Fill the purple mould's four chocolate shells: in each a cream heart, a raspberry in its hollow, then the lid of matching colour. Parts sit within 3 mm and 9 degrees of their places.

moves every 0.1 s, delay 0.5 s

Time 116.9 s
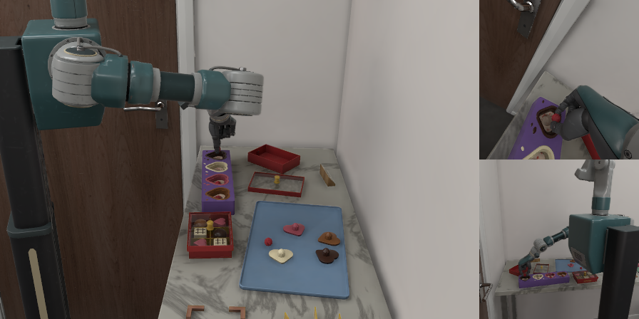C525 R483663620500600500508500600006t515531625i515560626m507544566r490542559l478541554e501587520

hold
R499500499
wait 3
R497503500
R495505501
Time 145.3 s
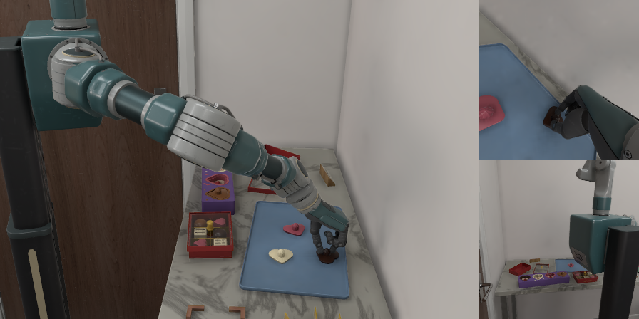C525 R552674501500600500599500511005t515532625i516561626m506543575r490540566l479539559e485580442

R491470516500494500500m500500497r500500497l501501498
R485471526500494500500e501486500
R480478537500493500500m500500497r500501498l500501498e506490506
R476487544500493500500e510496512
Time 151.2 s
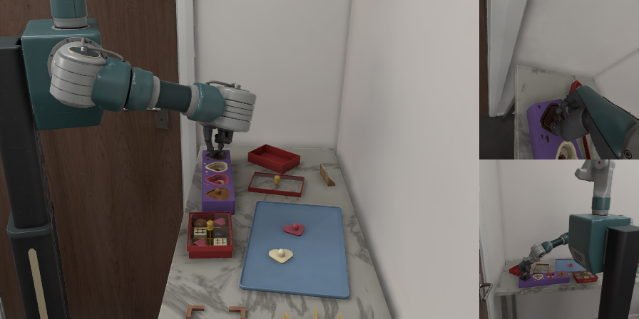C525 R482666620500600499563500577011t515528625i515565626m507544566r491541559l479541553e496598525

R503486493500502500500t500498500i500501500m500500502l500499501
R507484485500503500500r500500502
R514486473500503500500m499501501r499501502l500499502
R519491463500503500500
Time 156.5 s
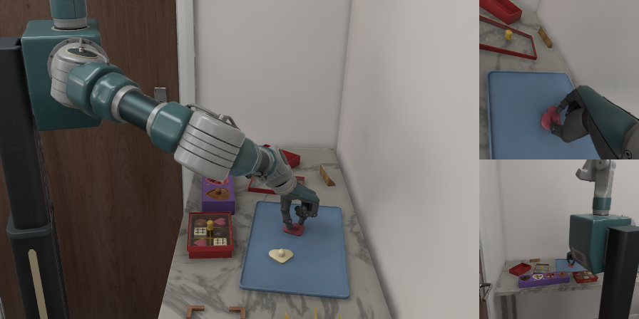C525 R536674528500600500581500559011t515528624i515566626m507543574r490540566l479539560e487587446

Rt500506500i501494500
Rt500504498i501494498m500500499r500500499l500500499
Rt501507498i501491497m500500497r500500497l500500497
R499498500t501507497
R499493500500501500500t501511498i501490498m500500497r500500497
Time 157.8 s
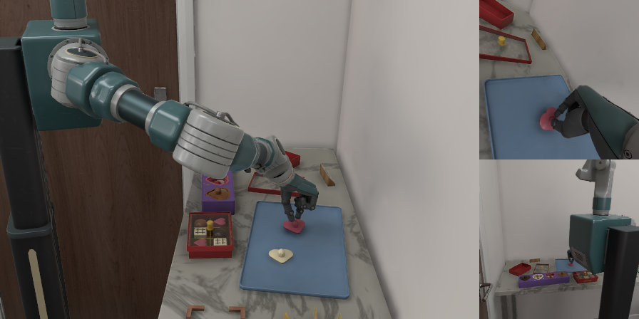C525 R535666529500600500587500549000t516540624i517552625m507543569r490540561l479540555e487585445

Rt500502499r500500502
R499499500500500500500t501506498i501494498m500500499r500500499l500500499
R501499499t501502499i501497499r500500499l500500499
R503499496500499499500t500494500i499507500m499500500
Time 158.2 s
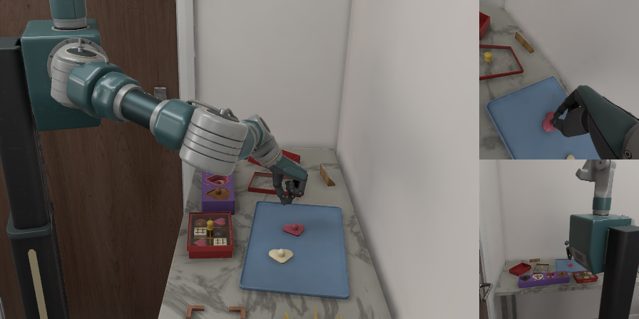C525 R530660534500600499596500528000t515539625i516552626m507543572r490540564l479539558e490586449

R506503492500496499500t500487500i498516500r500500501l500500501
R508508489500493500500t500486500i498518500m500500501
R506514491500492500500t500489500i499513500
R503518495500492500500
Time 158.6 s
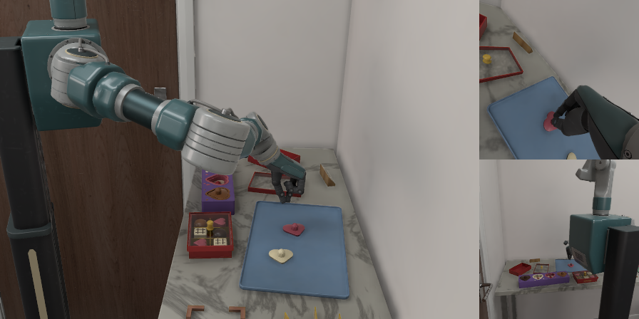C525 R530660534500600499596500528000t515540624i517551626m507543573r490540565l479539559e490585449

R500516499500493500500
R500510501500494500500
R499504501500496500500
hold
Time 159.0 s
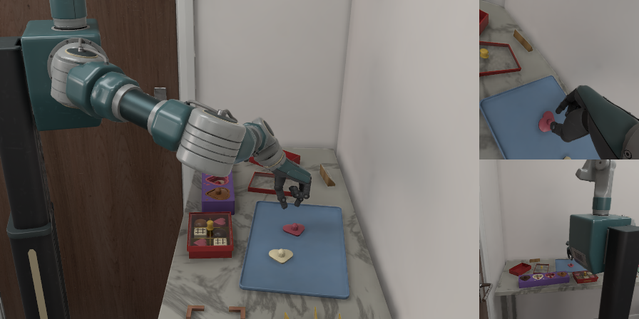C525 R534663530500600500593500536014t515526624i515568626m506543574r490540566l478539560e488585446

hold
hold
hold
R501502499
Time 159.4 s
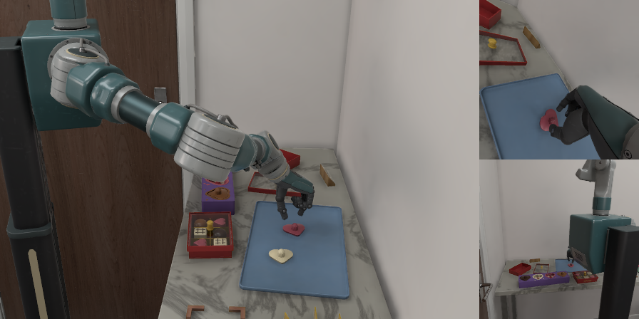C525 R534668529500600500590500544017t515524624i515569626m507543574r490540566l478539560e487587446

R502505498
R502506497
R502506497
R501509498
R500511500t500503500i500497500
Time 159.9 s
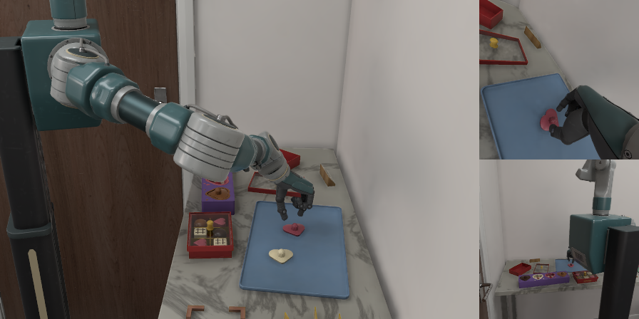C525 R535668529500600500590500544017t515524624i515569626m506543574r490540566l478539560e487587446

R499509501t500504499i500496499r500500499l501500499
R499506501t500507499i500493499m500500497r500500497l501500497
Rt500501500i500499500m499500500r499500500l501500500
Rt500503500i500496500m500500499r500500499l500500499
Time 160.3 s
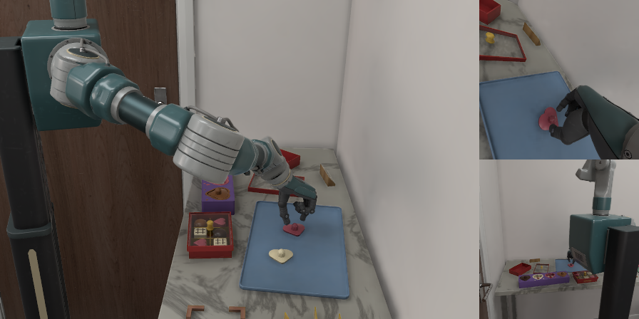C525 R536672528500600500590500544017t515524624i515569626m507543574r490540566l478539560e487588446

Rt500498501i500500501m500500502r500500502l500500502
Rt500503500i500496500l500500501
Ri500496500
Rt500504500i500494500
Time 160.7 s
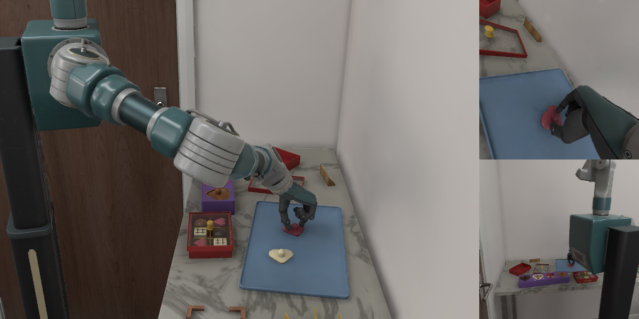C525 R536675528500600500590500544009t515529624i515564625m506543572r490540564l479539558e487590447

Rt500503500
Rt500501500i500498499
Rt500505499i501495498m500500498r500500498l500500498
Rt500506498m500500497r500500497l501500497
Rt501507498i501493498
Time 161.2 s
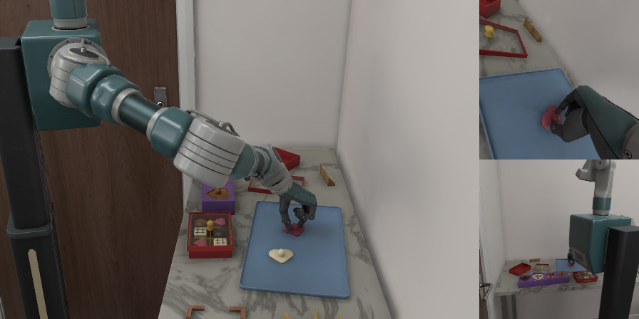C525 R536675528500600500590500544007t515531624i515561625m506543574r490540566l479539560e487590447

Rm500500497r500500497l501500497
Rm500500497r500500497
Rm500500497l500500498
Rm500500497r500501497l500501498
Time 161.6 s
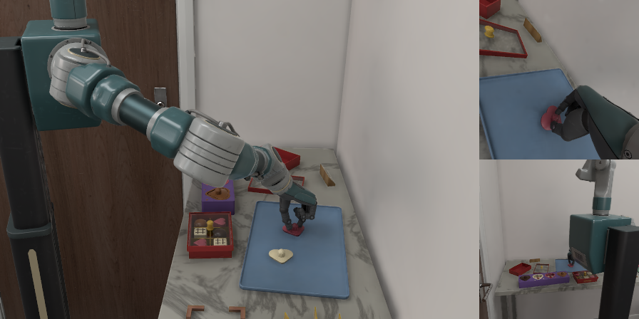C525 R536675528500600500590500544006t515531624i516560625m506543574r490540565l479539559e487590447

hold
R499495501m500500497
R498490501500502500500r500501499l500501499
R497482502500507500500
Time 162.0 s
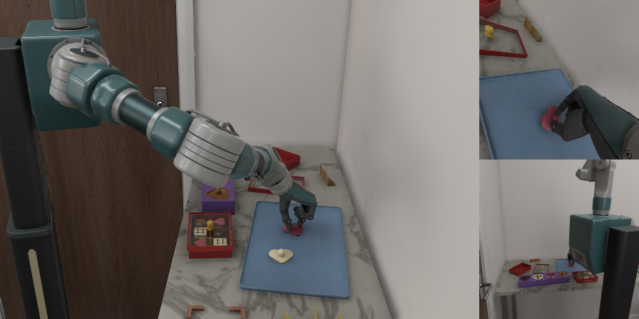C525 R536675528500600500590500544005t515532624i516559625m507544569r490540561l479539555e487590447

R495476504500511499500
R492474508500515499500
R488475512500517500500
R484480516500518500500
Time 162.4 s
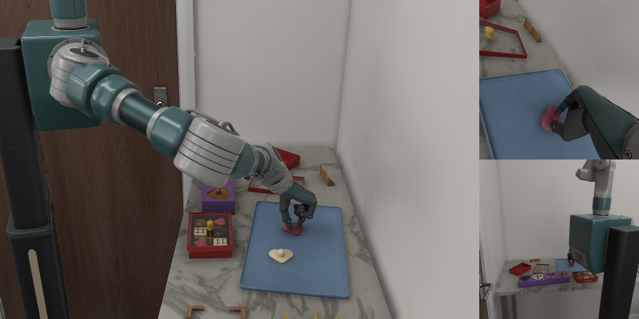C525 R536673528500600500590500543005t515532624i516559625m507544566r490541559l479540554e487589446

R482485519500518500500e514500520
R479491521500518500500e515504524
R479494522500517500500
R478497522499517500500
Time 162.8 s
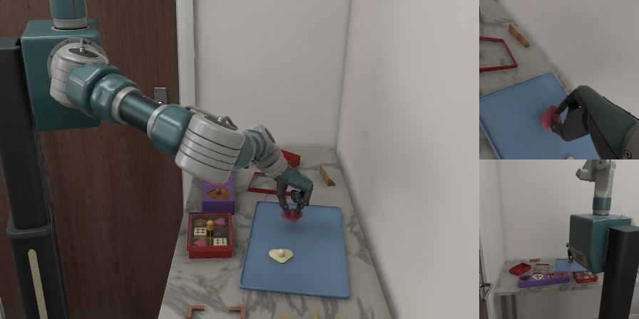C525 R533663530500600500597500523005t515532624i516559625m507544566r490541559l479541553e488588448

R478499522499518500500
R477500522500518500500
R478500522500518500500e512506536
R478499522500518500500e513498540
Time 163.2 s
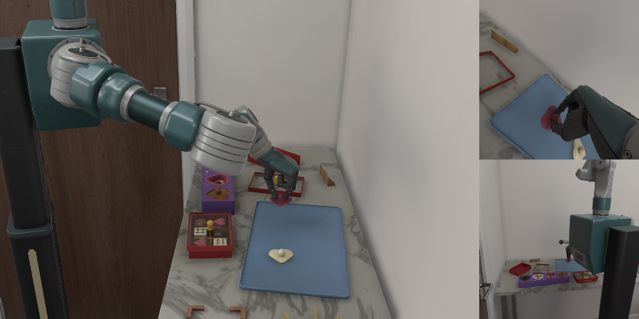C525 R525658539500600501600500497005t515532624i516559625m507544566r490541559l479541553e494590458

R479499522500517500500e512493542
R478500522500517500500e510491542
R478499522500518500500e508489543
R478499522500518500500e505491542
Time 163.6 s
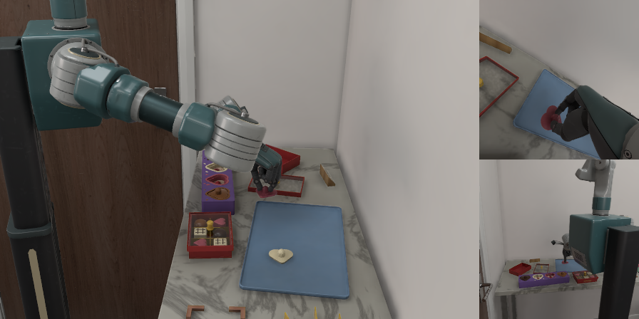C525 R516658547500600500595500470005t515532624i516559625m507544566r490541559l479541553e499594473

R478499522500518500500e503490541
R479499522500518500500e501489540
R479500522500517500500e499488538
R478500522500517500500e496490539
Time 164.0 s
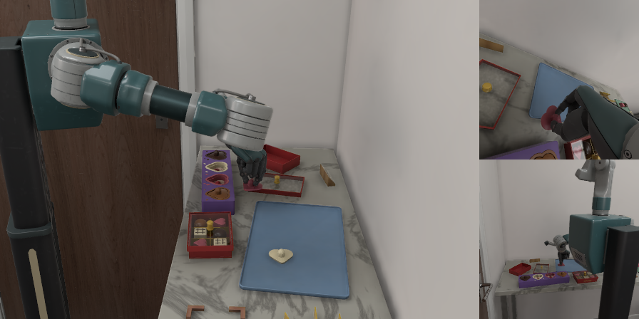C525 R507658556500600501584500446005t515532624i516559625m507544566r490541559l479541553e503591492

R478500522500518501500e495489536
R478501522500518501500e493493534
R479503521500517500500
R481505518500517500500e491518520
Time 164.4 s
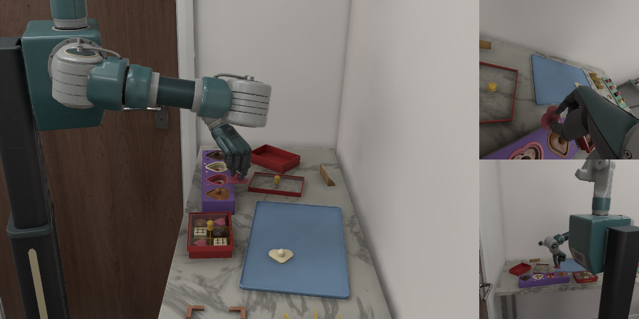C525 R498658565501600500567500426005t515532624i516559625m507544566r490541559l479541553e503586509

R484506514500515500500e491528512
R490506508500511500500e493524505
R495505504500507500500e495516502
R498503501e498508500
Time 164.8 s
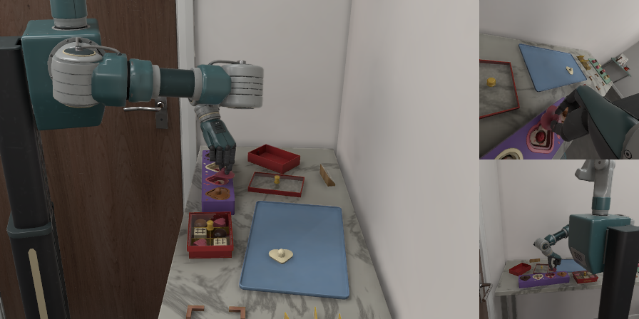C525 R489659574500600500545500411005t515532624i516559625m507544566r490541559l479541553e500585524

R499501500
hold
hold
hold
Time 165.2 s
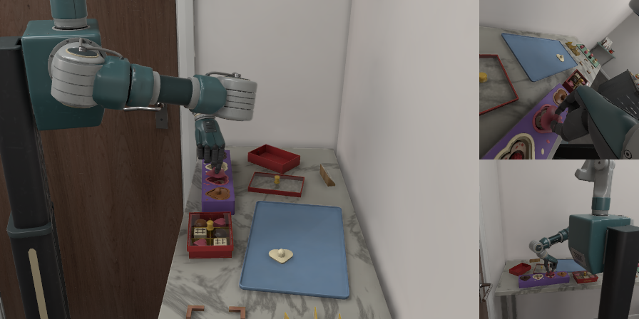C525 R484661578500600500529500404005t515532624i516559625m507544566r490541559l479541553e497594528

R500501500
R502503499500501500500
R502504499500502500500
R502504499
R500505500500501500500
R499507500
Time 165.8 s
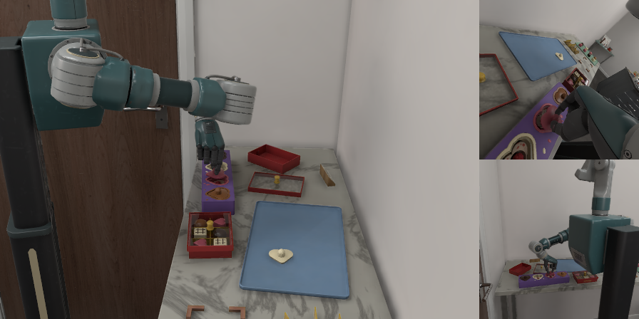C525 R484662578500600500528500404005t515532624i516559625m507544566r490541559l479541553e497595527

R499506500
R499504500t501505499i501496499e498508499
Rt500502500i500499500e498508498
R499501500t500499500i500501500
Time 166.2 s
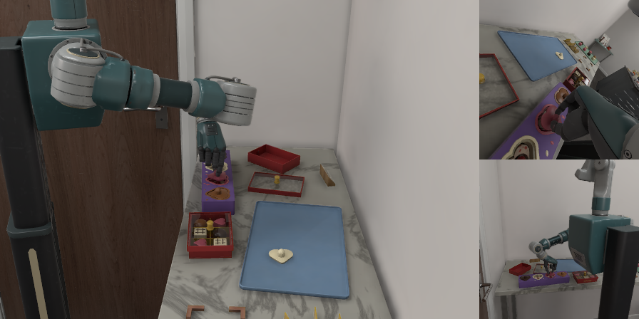C525 R485663578500600500527500404005t515532624i516559625m507544566r490541559l479541553e497596527

Rt500499500
Rt500498500i500502500
Rt500497500i499502500
Rt500495500i499506500m500500501r500500501l500500501
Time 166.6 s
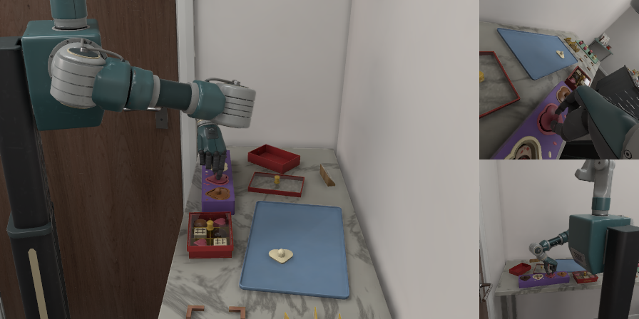C525 R485666578500600500526500403005t515532624i516560625m507544566r490541559l479541553e496598527

Rt500497500m500500502r500499504l500499503
Rl500499504
R499499500i500502500m500500502r500499504l500499504
R499495500m500500502r499500503l501499503
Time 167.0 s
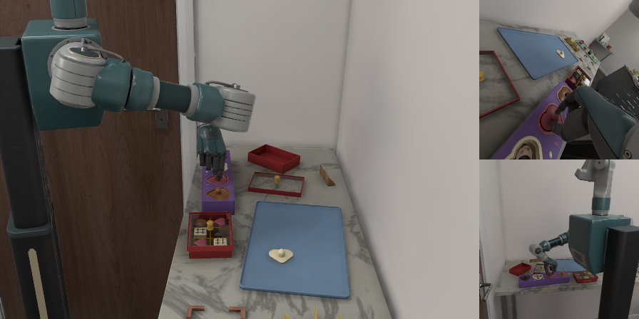C525 R485666578500600500526500403008t515530624i516561626m507544566r490541559l479541553e496599527

R500490499t500498500i500502500r500500502l501499502
R503486493m500500502r500500502e507484494
R506484484m499500502l500500501e511474488
R512486473e514464480
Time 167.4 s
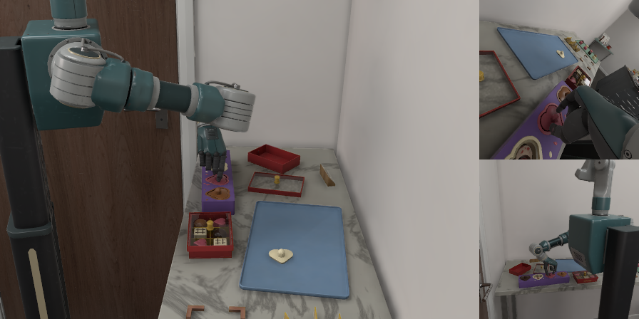C525 R485666578500600500526500404014t515526624i515567626m507544568r491540562l478540556e496598527

R517490463500499500500m500500502e514458474
R520495457m500500502e512458469
R520497454500500500500m500500502e509470462
R520499454m500500502
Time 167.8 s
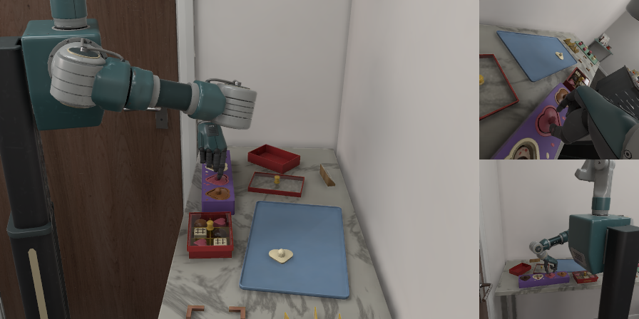C525 R487661576500600500526500404016t515525624i515569626m507544570r490540565l479539559e499592524

R520500455m500500502
R520500455
R521499455e498477464
R521499455e496479463
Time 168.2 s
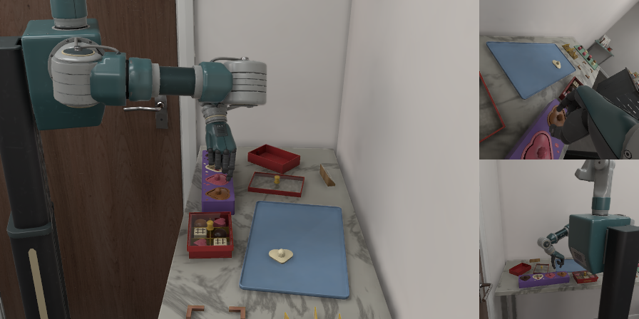C525 R495658559500600500527500404017t515524624i515569626m506543572r490540566l479539559e504576510

R520498455e493492456
R520500454e491498454
R521500454e489496458
R520501455e488494462
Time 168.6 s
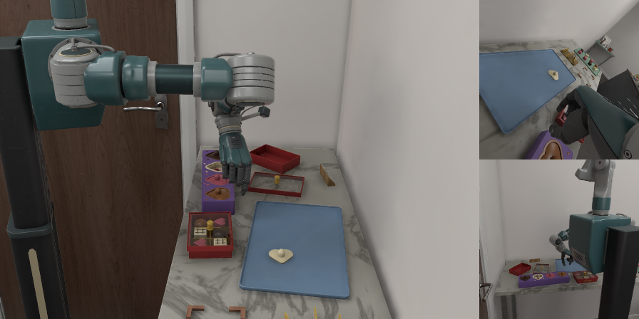C525 R505658539500600500527501404017t515524624i515569626m506543574r490540566l479539559e505570492

R519504456
R518509461
R514514467e489516475
R509517478e493518484
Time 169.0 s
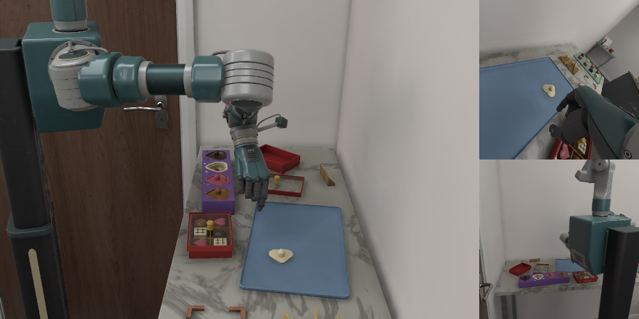C525 R515658520500600501527501404017t515524624i515569626m506543574r490540566l479539559e502567473

R504518488e497514493
R501513497e500511499
R499507501e500509498
Re499504499
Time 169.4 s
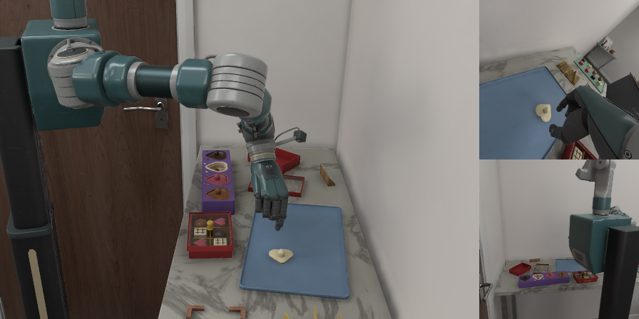C525 R524661502500600500527500404017t515524624i515569626m506543574r490540566l479539559e497568460

hold
R499499500
hold
hold
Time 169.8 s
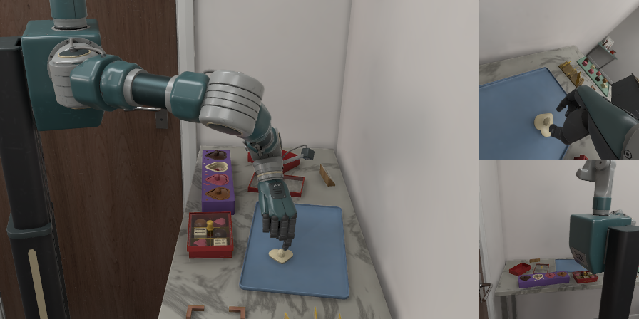C525 R526668497500600500527500404017t515524624i515569626m506543574r490540566l479539559e496573458

R499500501
R499505502
R500511503499499500500
R499514503
R499513502500500500500t500503500i500497500
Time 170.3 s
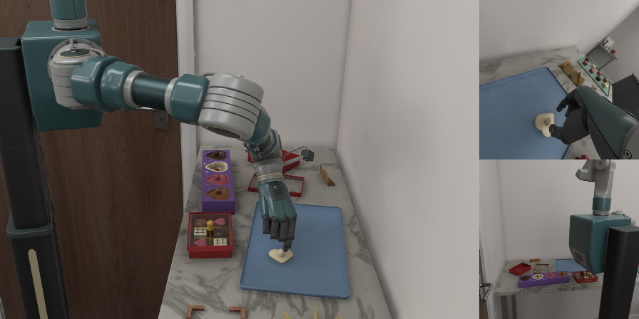C525 R526668497500600500527500404017t515524624i515569626m506543574r490540566l479539559e496573458

R499509500i500496499
R499506500t501507499i501493499m500500497r500500498l500500498
Rt500501500i500498500m500501500r500500501l501500500
R499500501t500504499i500496499m500500499r500500499l500500499
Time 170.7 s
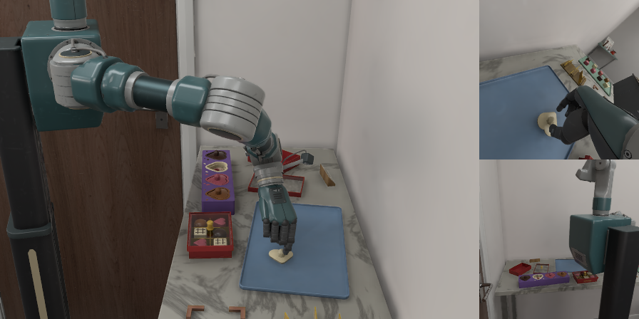C525 R526672498500600499528499404017t515524624i515569626m506543574r490540566l479539559e497576460

Rt499500500i499500500m500500502r500500501l500500501
Rt500503500i500496500
Rt500502501i500498501
Rt500503501i500497501
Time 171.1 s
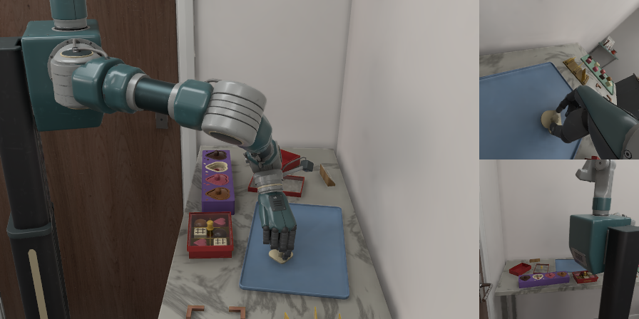C525 R526675498500600500528500404009t515529624i516564625m506543572r490540565l479539558e497578461

Rt500504500i501496500
Rt500503500i501494500
Rt500504499i501495499
Rt501507498i501493498m500500497r500500498l500501498
Ri501494497r500500497l501500497
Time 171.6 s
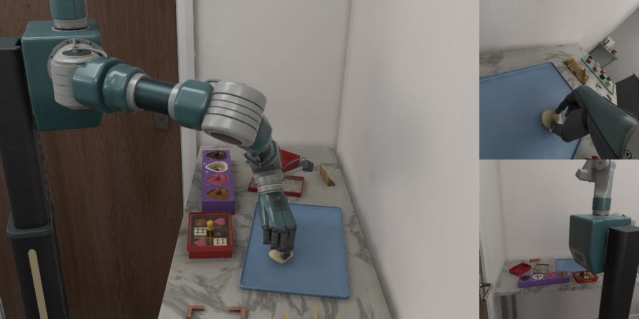C525 R526675498500600500528500404007t515531624i515562625m506543574r490540566l478539559e497578461

R499496501t501510498i501492498m500500497
R498490501500502500500i501492498m500500497r500500497l501501498
R498481503500507500500m500500497r500500497l500500498
R496474506500511500500
